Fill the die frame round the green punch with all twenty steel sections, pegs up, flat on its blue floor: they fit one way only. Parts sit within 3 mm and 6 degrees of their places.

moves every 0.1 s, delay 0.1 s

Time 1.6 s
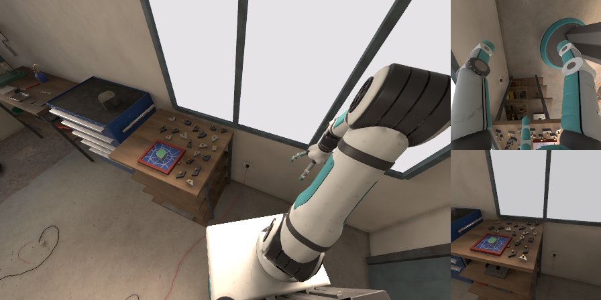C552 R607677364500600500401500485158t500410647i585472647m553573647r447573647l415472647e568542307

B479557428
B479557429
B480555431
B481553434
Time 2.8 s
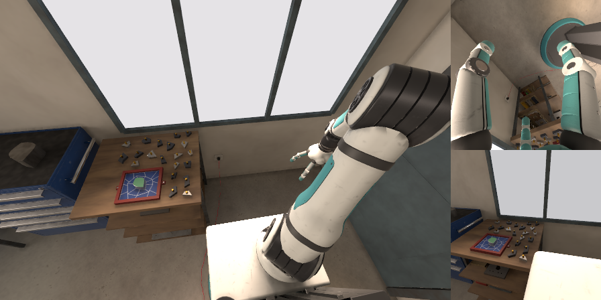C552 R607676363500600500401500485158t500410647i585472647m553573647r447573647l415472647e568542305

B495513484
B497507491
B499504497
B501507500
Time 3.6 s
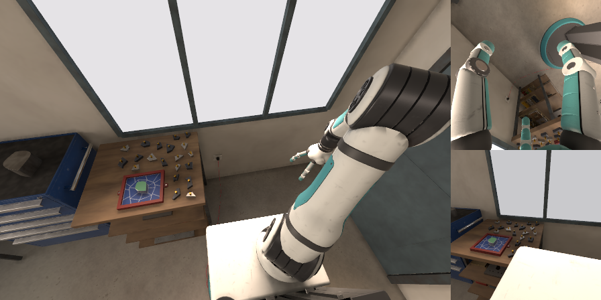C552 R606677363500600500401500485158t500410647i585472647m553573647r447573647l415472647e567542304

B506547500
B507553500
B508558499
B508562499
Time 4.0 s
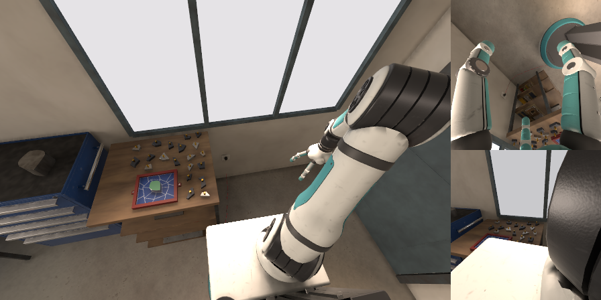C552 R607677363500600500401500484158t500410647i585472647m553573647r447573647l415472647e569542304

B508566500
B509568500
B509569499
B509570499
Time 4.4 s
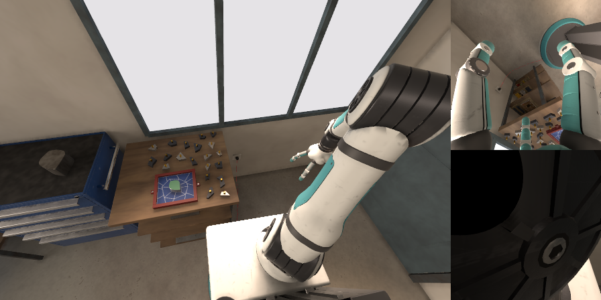C552 R607677363500600500401500485158t500410647i585472647m553573647r447573647l415472647e570542304

B509569500
B509567500
B508563499
B508559499
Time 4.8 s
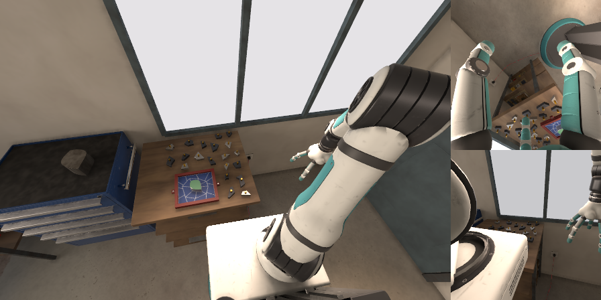C552 R607676363500600500401500485158t500410647i585472647m553573647r447573647l415472647e571542304

B507554500
B506549500
B505542500
B504535500
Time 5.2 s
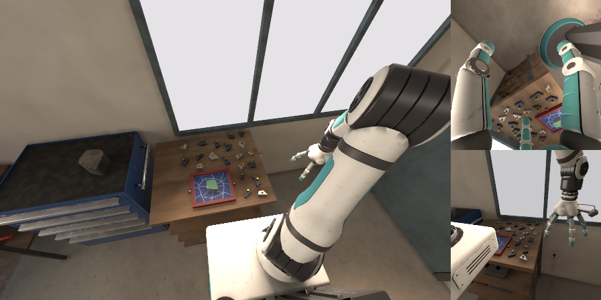C552 R607676363500600500401500485158t500410647i585472647m553573647r447573647l415472647e570542304

B503527500
B503518499
B502509500
hold
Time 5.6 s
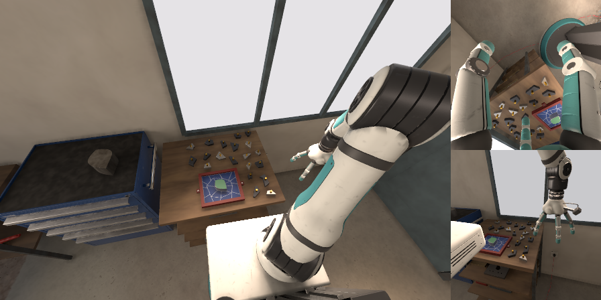C552 R608676363500600500401500485158t500410647i585472647m553573647r447573647l415472647e568542304

hold
hold
hold
hold
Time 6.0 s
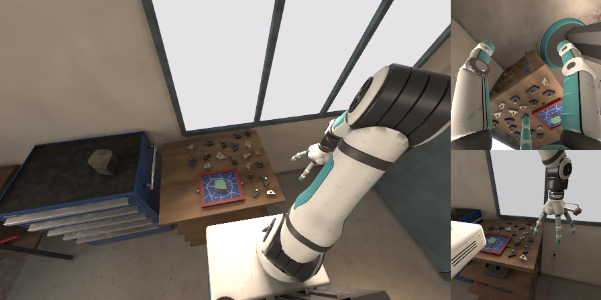C552 R607677363500600500401500485158t500410647i585472647m553573647r447573647l415472647e566542304

hold
R500499499
Re498504496
Re496507494
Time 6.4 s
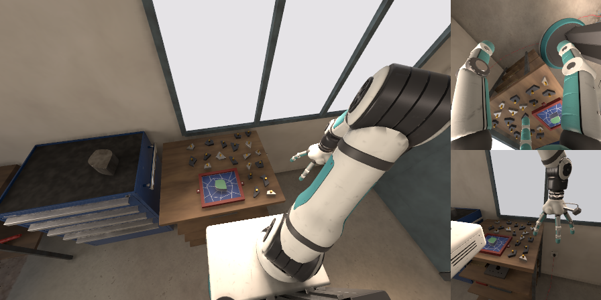C552 R607676363500600500401500485158t500410647i585472647m553573647r447573647l415472647e567542304

R500498499e495508493
Re495508492
Re494511492
Re494513491
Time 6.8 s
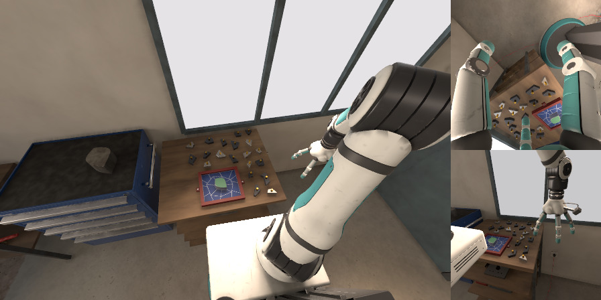C552 R607671363500600500401500485158t500410647i585472647m553573647r447573647l415472647e565539301

Re493514490
Re493515490
Re493516490
Re493516490
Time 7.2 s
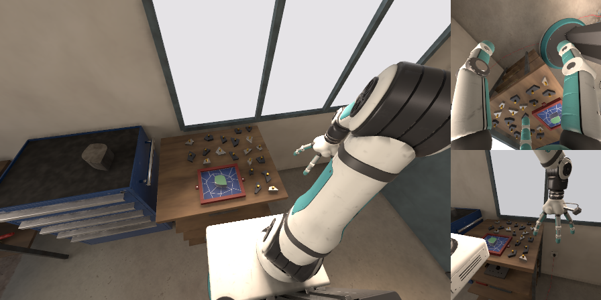C552 R607662363500600500401500485158t500410647i585472647m553573647r447573647l415472647e562537297

Re493517491
Re494517491
Re494517491
Re494517492
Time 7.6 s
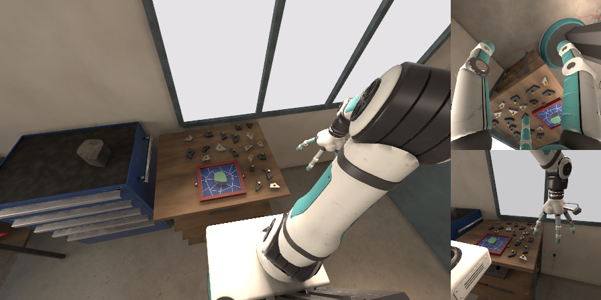C552 R607653363500600500401500485158t500410647i585472647m553573647r447573647l415472647e559535293

Re495517492
R500500499e496515494
Re497513495
Re497510496
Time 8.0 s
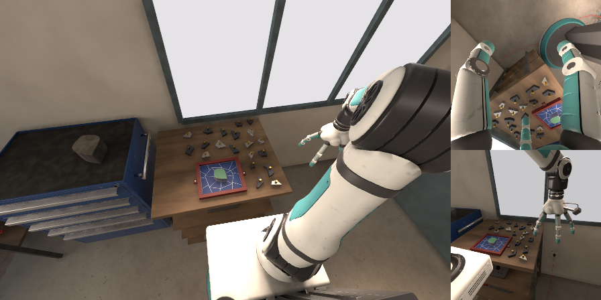C552 R607645363500600500401500485158t500410647i585472647m553573647r447573647l415472647e557534289

Re498508497
R500500500
hold
hold
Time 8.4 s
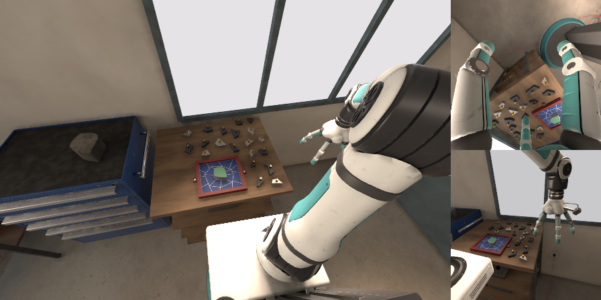C552 R607642363500600500401500485158t500410647i585472647m553573647r447573647l415472647e556535288

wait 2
R500500499i505498498l495498498
Ri514496493l486496493
Ri518494490l482494490
Ri520494486l480494486
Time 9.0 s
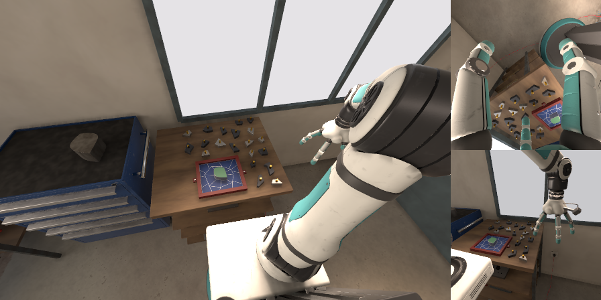C552 R607642363500600500401500484158t500410647i591470645m553573647r447573647l409470644e556535288

Ri515495489l485495489
Ri510497492l490497492
hold
hold
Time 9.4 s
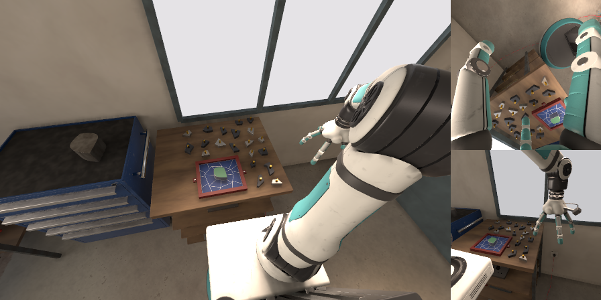C552 R607642363500600500401500485158t500410647i611464630m553573647r447573647l389464630e556535288

R495503503t500502500m499498500r501498500
R489507509500501500500t500505500m497496500r503496500
R479513518t500508500m495493500r505493500
R470519526500502500500t500510500m494492500r506492500
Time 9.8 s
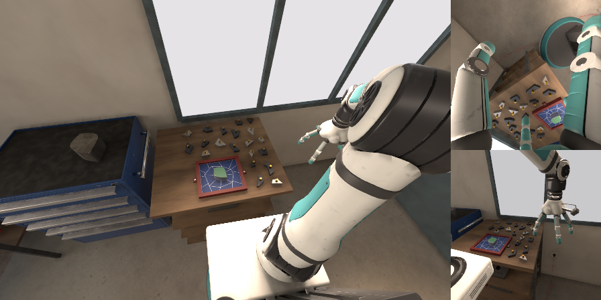C552 R605644365500600500401500485158t500413647i613463629m551570647r449570647l387463629e556535289

R463525532500503500500t500510500m494492500r506492500
R458528536500503500500t500508500m494492500r506492500
R456529537501503500500t500506500m494492500r506492500
R456528537501503500500t500505500m494491500r506491500
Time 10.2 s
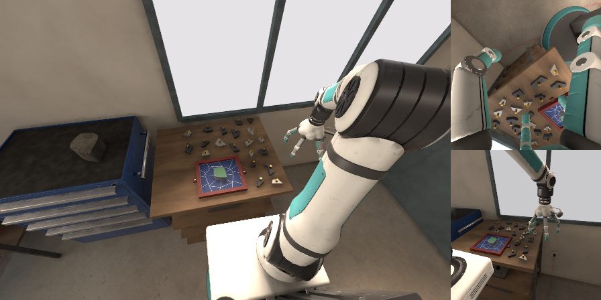C552 R590654379500600499401500489133t500425647i613463629m544560647r456560647l387463629e556538300

R456528537501503501500t500506500m494491500r506491500
R457529537501503501500t500507500m493491500r506491500
R461531533t500508500m493491500r507491500
R467533528501502500500t500508500m493491500r507491500
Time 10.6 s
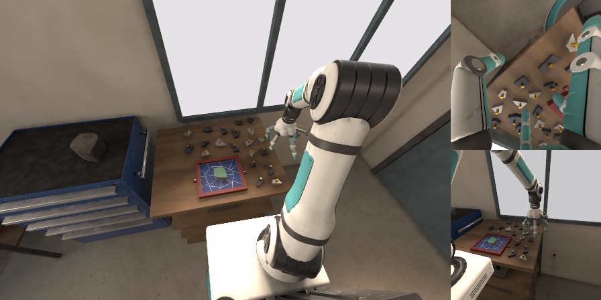C552 R570667395500600499400500493111t500433647i613463629m536550647r463550647l387463629e553545315

R478532519t500508500m493491500r507491500
R487530512t500508500m493491500r507491500
R495523504t500508500m493491500r507491500
R500515500t500509500m493490500r507490500
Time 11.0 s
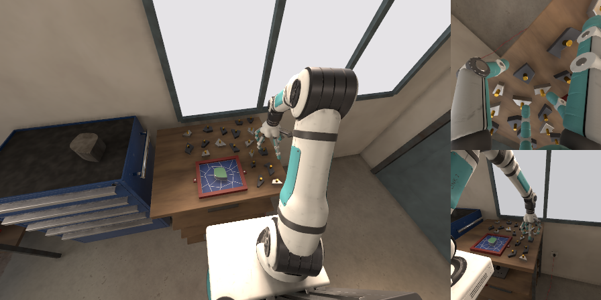C552 R560681404501600499400501495086t500443647i613463629m528539647r472539647l387463629e551553327

R501507499t500510500m493490500r507490500
Rt500510500m493490500r507490500
Rt500511499m493490499r507490499
Rt500511499m493490499r507491499
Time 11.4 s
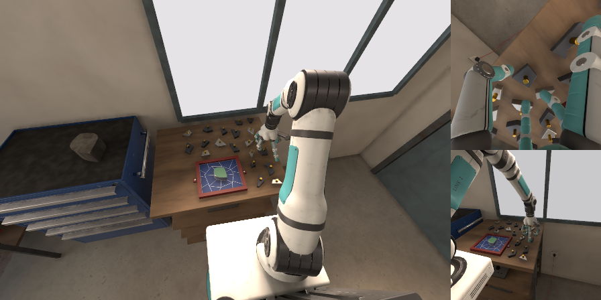C552 R559686405500600500400500495060t500455647i613463629m520528647r480528647l387463629e551555329

Rt500511500m496495500r504495500
Rt500511500m497496500r503496500
R501499498t500511500m498496500r503496500
R501498498t500511500m498497500
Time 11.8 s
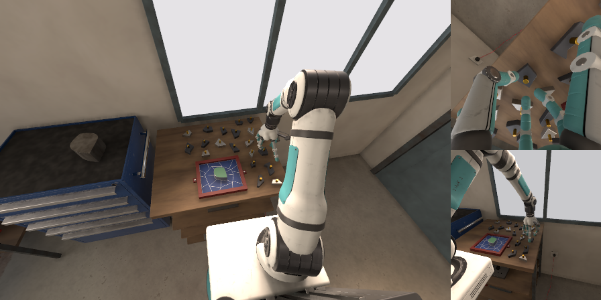C552 R559686405500600500400500495037t500469647i613463629m514519647r486520647l387463629e551555329

Rt500503498i499500500m497496498r503496498l501500501
R501499499t500512493i497501503m492489493r508489493l503501503
Rt500502500i500500499m499500500r500500501l501500500
Rt500504499i501499499m498497499r502498499
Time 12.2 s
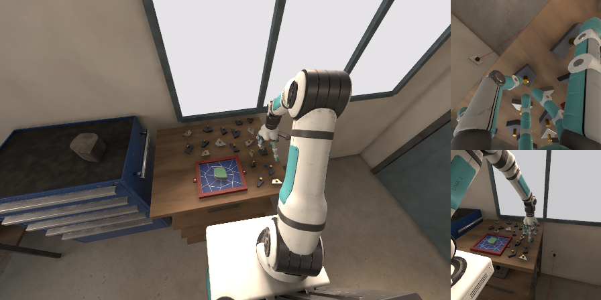C552 R560685405500600500400500495020t500479644i611464631m510513645r490513644l388464630e551555329

Rt500511495i499500500m494492495r506492495l502500501
R500505500500501500500t500496502i503499497m503504502r497503501l497499497
R500513500t500494503m503504502r497504502
R500516500t500493505m505508504r495508504
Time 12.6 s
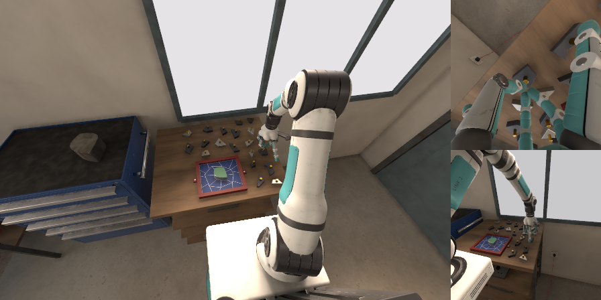C552 R560686405500600500400500496007t500487642i610464632m507508642r493509643l393465634e551555330

R500516500r498504502
R500512499t500500501l497499498
R501507499
R501503499l497499497
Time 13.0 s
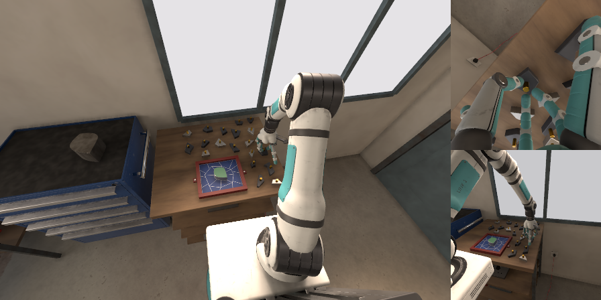C552 R559693405500600499400500496023t500480646i612463629m512516646r489516646l390464632e551559333

hold
hold
hold
Rt500503500m498498500r501498500
Rt500505500m497497500r502497500
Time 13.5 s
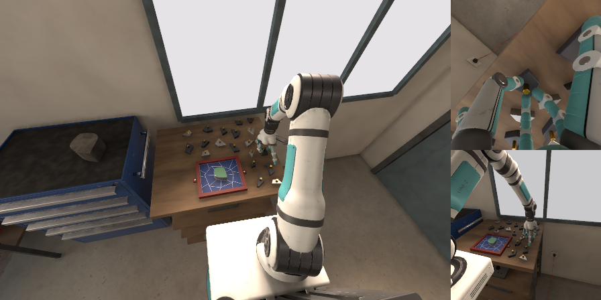C552 R560694405500600500400500496024t500480647i612463629m512516646r489516646l388463629e551559334

Rt500505500m497496500r502496500
Rt500505500m497496500r503496500
Rt500505500m497496500r503496500
Rt500505500m497496500r503496500
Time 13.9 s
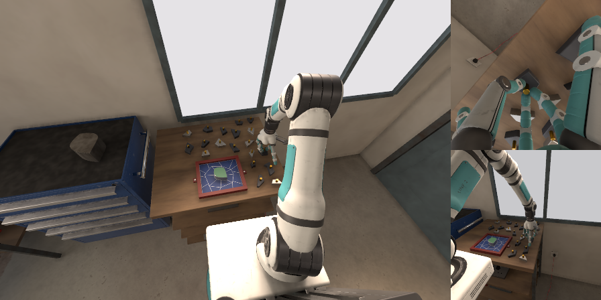C552 R560694405500600500400500496013t500486647i612463629m508512647r491512647l388463629e551559334

R500499499t500501500m497496500r503496500
Rt500500499m500500499r503496500
Rt500505497m498496497r502498498
Rt500512494i496501504m494492495r505494495l504501504
Rt500515492i494502505m493491494r506493493l506502505
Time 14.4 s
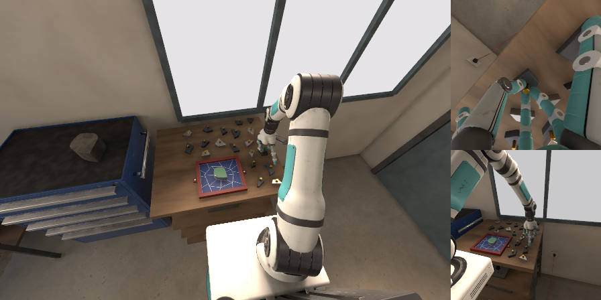C552 R559694405500600500400500496008t500488647i612463629m508510647r493509647l388463629e551559334

Rt500513493i494502505r506492494l506502505
Ri494502505m494491494l506502505
Ri494502505m494490494l506502505
R500495499i494502505l506502505
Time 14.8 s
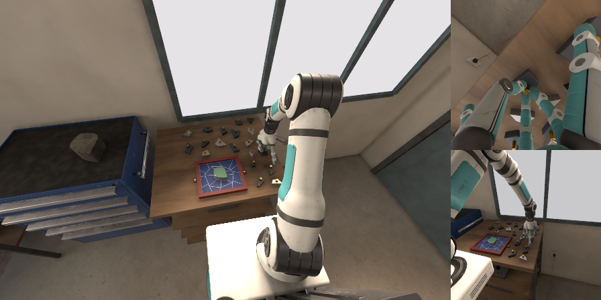C552 R559694405500600500400500496007t500489647i605466636m507510647r493509646l395466636e551559334

R500488499t500513493i494502504l506502504
R498480497500502500500t500514492m493489492r507491493
R493473494500505500500t500515491m492488491r508490492
R484472487500509500500t500516490i496502502m491486491r508488492l504501502
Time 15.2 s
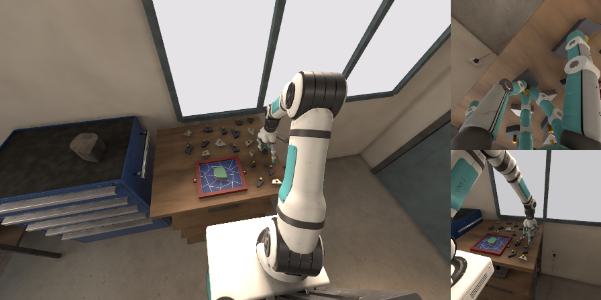C552 R559689404500600499400500498007t500489647i598468641m507510647r493509646l402468641e551557331

R472478479500514500500i495502503l505502503
R462487472500520500500i495502503r508489492l505502503
R455494467500524500500i495501503l504502502
R452498463500526501500
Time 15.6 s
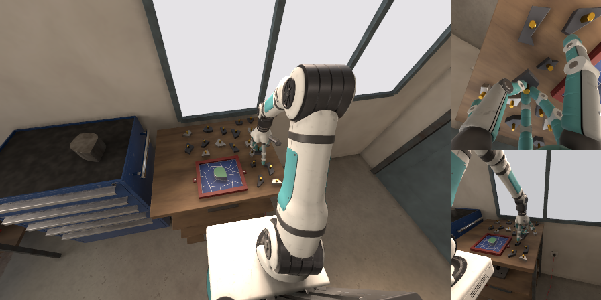C552 R545681395501600500403501523006t500489647i593470643m507510647r493509646l406470643e546549322

R451499462500527501500
R451498462500527501500l503501501
R450498462500527500500
R450499462499527501500
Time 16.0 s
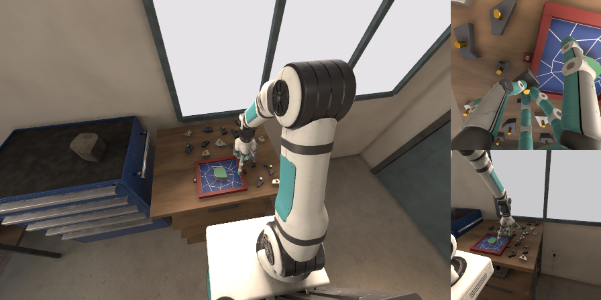C552 R524681379501600500419500559006t500489647i591470645m507510647r494509646l410471645e537543313

R451499462499527501500
R451498463500527501500
R450498463500527501500
R452499463499526501500
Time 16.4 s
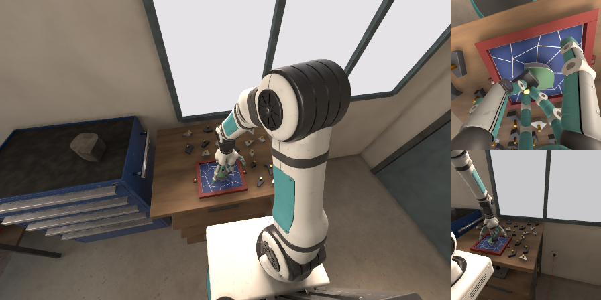C552 R502681362501600500450500586006t500489647i591470645m507510647r493509646l411471645e530540304

R454499465499525501500
R460499470500522501500
R470502477500516501500
R481505485499510501500
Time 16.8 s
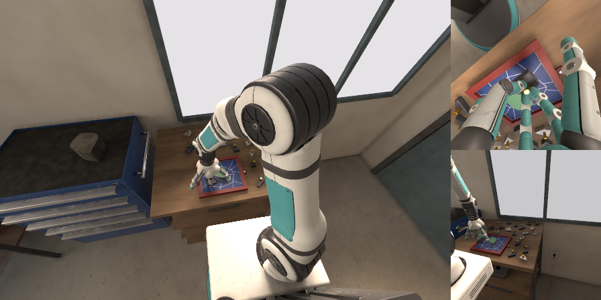C552 R483682349501600500482500598006t500489647i591470645m507510647r494509646l411471645e523539299

R491508493499505501500
R498506498500502501500
R501502499
R501499499
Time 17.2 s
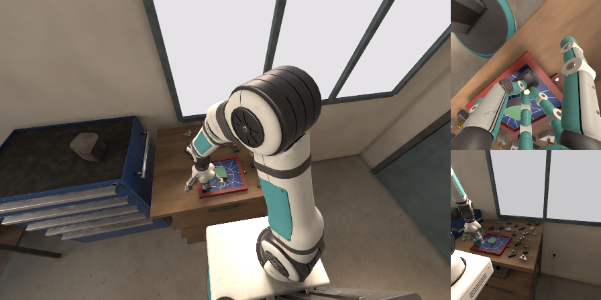C552 R479685346500600500489500599006t500489647i591470645m507510647r493509646l411471645e520541299

hold
hold
R502498499500500502500
R503498497499500504500i501500499m491486490
R504499497499500504500
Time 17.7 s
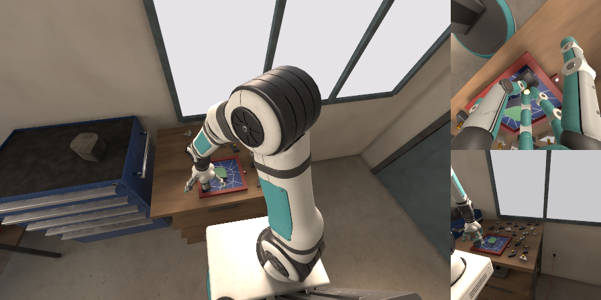C552 R479685346499600500489500599006t500489647i591470645m507510647r493509646l411471645e520541300

R503501498
R501503499i498501501
R501504499
R501504499
